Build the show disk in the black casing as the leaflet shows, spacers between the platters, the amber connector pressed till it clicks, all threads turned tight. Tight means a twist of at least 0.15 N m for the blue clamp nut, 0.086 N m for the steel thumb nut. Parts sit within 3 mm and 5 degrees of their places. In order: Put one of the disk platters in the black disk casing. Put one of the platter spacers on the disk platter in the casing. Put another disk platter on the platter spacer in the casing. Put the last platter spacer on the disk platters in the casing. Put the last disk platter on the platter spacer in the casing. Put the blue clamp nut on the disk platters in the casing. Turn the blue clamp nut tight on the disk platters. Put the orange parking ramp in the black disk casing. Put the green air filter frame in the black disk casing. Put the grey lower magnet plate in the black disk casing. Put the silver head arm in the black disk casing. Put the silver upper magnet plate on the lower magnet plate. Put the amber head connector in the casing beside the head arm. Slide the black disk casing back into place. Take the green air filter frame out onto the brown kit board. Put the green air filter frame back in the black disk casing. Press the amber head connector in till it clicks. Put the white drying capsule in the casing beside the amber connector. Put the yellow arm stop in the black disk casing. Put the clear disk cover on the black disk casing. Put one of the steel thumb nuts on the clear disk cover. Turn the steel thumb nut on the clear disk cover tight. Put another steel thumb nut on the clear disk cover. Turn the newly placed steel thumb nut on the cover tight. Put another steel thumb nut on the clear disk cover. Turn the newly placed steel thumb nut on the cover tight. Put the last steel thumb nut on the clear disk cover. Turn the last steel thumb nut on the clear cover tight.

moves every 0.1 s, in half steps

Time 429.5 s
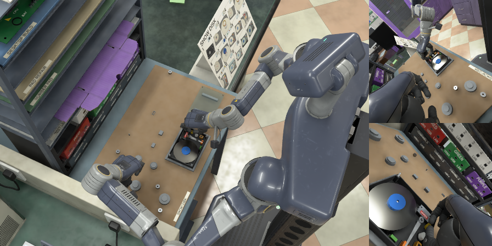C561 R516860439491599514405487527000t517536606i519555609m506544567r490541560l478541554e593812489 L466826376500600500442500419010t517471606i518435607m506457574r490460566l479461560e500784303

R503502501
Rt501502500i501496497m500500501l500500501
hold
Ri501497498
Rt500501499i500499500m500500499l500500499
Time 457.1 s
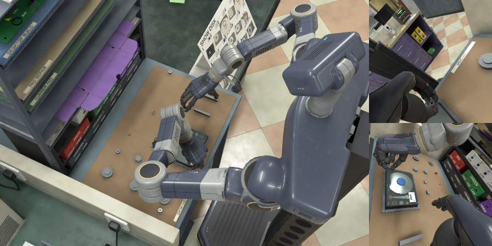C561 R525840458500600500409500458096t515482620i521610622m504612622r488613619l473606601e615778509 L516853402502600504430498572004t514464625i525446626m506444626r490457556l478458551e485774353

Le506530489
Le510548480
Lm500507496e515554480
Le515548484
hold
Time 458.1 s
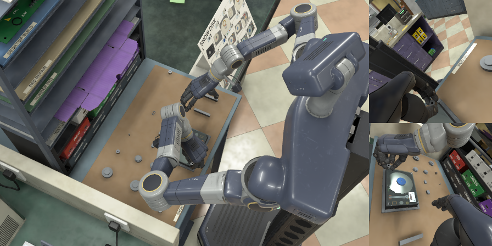C561 R525840459500600500409500458096t515482620i521610622m504612622r488613619l473606601e615778509 L516853402500600501428500570005t514464625i525445626m506444625r490457556l478458551e489786351

L502498499498464501500t500502500i500498500m500499500
L501498497500436500500t500503500i500497500m500497500
L503500497500410500500t500504500i500497500m500497500e512526417
L503500497502400499500t501507499i501490499m500492499r500502502l500501502
L501500497503398501500t501505499i499491499m500494499r500501504l500501503e529530401
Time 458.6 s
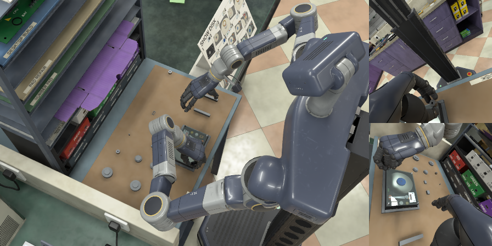C561 R525840458500600500409500458096t515482620i521610622m504612622r488613619l473606601e615778509 L516853402500600499402500521013t514468625i525441626m506440626r490457556l478458551e492792334

L501500497501400502500t501503500i499494500m501496500l501503504
L504498498500402500500i499499500r500501506l501501505
L502498499500404500500r500501505e555526413
L502498499500410500500t500499500r500501505l500500503
L502500499500418500500r500500502
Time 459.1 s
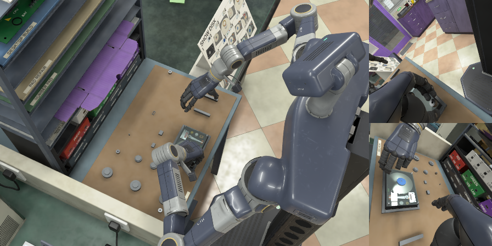C561 R525840458500600500409500458096t515482620i521610622m504612622r488613619l473606601e615778509 L516853402500600499431500427023t515472625i524434625m507434625r490460564l478461558e505799309

L502500499500422500500r500500502l500500501
L502500499500426500500r500500501l501500501
L504498498501430502500
L504498498501434502500
L502500499500438500500
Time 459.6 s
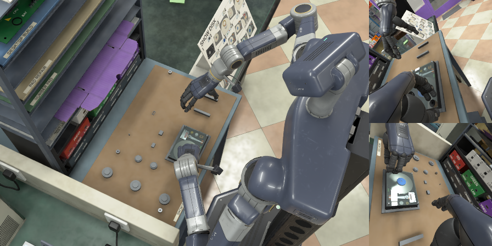C561 R525840458500600500409500458096t515482620i521610622m504612622r488613619l473606601e615778509 L517853402500600500493500400022t515472625i524434625m507434625r490460566l479461559e522808299

L501500497500440500500
L501500497498440501500t500495500i500503500m500505500
L502500499498438501500i500504500
L500498500498438501500t500495500m500505500
L499498498501452502500t500495500i499504500m500506500e528524522
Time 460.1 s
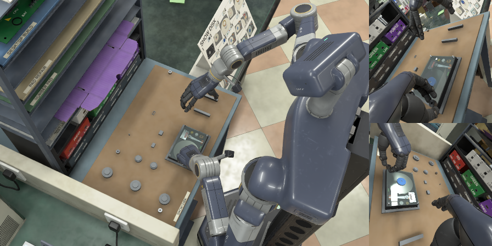C561 R525840458500600500409500458096t515482620i521610622m504612622r488613619l473606601e615778509 L517853402501600500550500413014t515467625i524438625m507439625r490460566l479461559e540819303

L499498498501470502500t500495500i499504500m500505500e499508512
L499500498498484501500t500500499i500504501m500506500
L500500500500492500500t500501499i500504500m500500499
L502500499500500500500i500505500
L504500498500510500500i500506500
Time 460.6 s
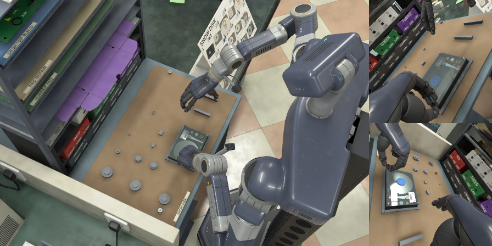C561 R525840458500600500409500458096t515482620i521610622m504612622r488613619l473606601e615778509 L516853402500600500563500422010t515468624i524443626m507443625r490460566l479461559e540821305

L503500497500526500500i500503500
L501500497500540500500t501494499i499502499m500503500r500500499
L501500497500550500500t501490497i498504497m499505498r500500497l500500498
L501500497500558500500t501487496i498506496m499507497e442454478
L501500497500562500500i499507497r500500497l501500497e440454486
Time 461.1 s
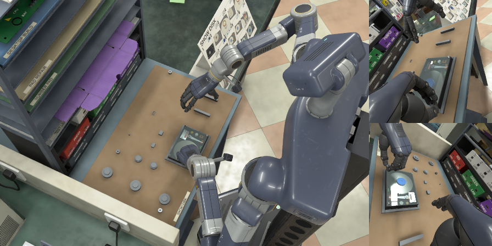C561 R525840458500600500409500458096t515482620i521610622m504612622r488613619l473606601e615778509 L517853402500600499528499404006t516465624i523444625m506444625r490460564l479461558e529812300

L501500497500562500500r500500497
L501498497502562499500t500489497m500505498l501499498
L501498497502564499500r500500497l500500498e428446511
L499500498500568500500l500500498
L499498498500572500500r500499497l500500498
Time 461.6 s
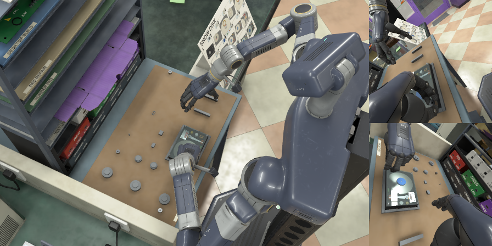C561 R525840458500600500409500458096t515482620i521610622m504612622r488613619l473606601e615778509 L516853402500600499467499405005t515465624i524444625m506444625r490460560l479461554e510799301

L500498500502576499500
L502498499502580499500r500499498l500499498
L501498497500588500500
L502498499499594498500t499489497r500499498
L502498499499598498500e452476597
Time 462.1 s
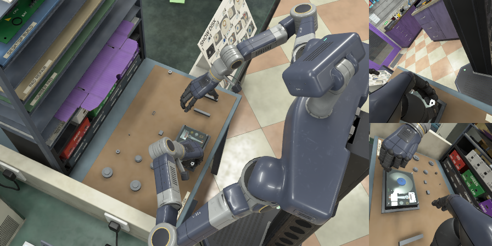C561 R525840458500600500409500458096t515482620i521610622m504612622r488613619l473606601e615778509 L516853402500600500414500450005t515465624i524444625m506444625r490459558l479460552e496793319

L502498499500602500500l500499499
L502498499500604500500t500489496r499499499e467470605
L502498499500602500500e472458606
L501498497500602500500
L501498497500594500500t500491497i498506498r500499500e494468591
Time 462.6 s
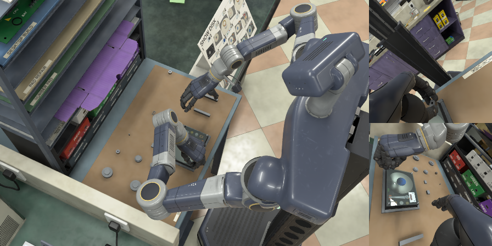C561 R525840458500600500409500458096t515482620i521610622m504612622r488613619l473606601e615778509 L516853402500600500410500543005t515465624i524445625m506444625r490458556l478459551e488784346

L501498497500558500500t500493497i498505498m500504498
L501498497501520502500t500493498
hold
L501498497500500500500
hold
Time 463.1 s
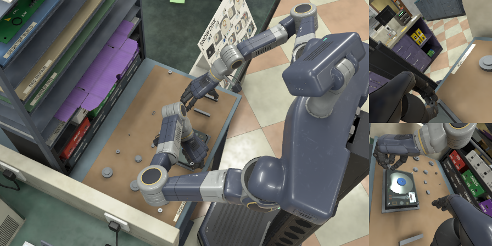C561 R525840458500600500409500458096t515482620i521610622m504612622r488613619l473606601e615778509 L516853402500600500431500572006t514466624i524445625m506444625r490457556l478459551e487781353

Lt500494498i500503499m500503499
L502498499500496500500t500498500i500501500m500501500
L502498499500492500500t500501500i500499500m500499500
L502498499500480500500t500502500i499498500m500498500
L502500499500464500500t500504500i500497500m500497500
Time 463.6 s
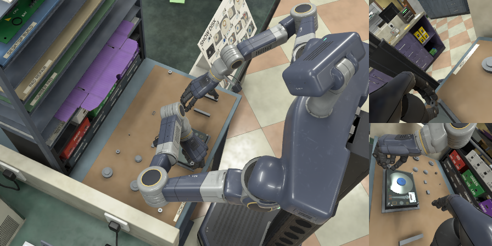C561 R525840459500600500409500458096t515482620i521610622m504612622r488613619l473606601e615778509 L517853402500600500425500566009t515467624i524443626m506443625r490457556l478459551e487782352

L501500497501436502500t500505500i500496500m500496500e501516445
L501500497501412502500i500492500m500494500r500502503l500500503
L501500497500400500500m500495500r500503504l500501503e514524401
L503500497500398500500i500496500m500496500r500502506l501502506
L502500495500398500500e533524395
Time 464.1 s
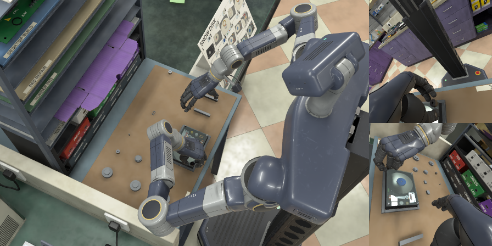C561 R525840458500600500409500458096t515482620i521610622m504612622r488613619l473606601e615778509 L516853402500600499400500492022t514472624i524434626m506436625r490460560l478460555e490788330

L503498497502400499500l500500503
L502498499501404502500r500500502l500500502e544516409
L502500499500410500500r500500502l500500502
L502500499500416500500r500500502
L502500499500422500500r500500502e538508445
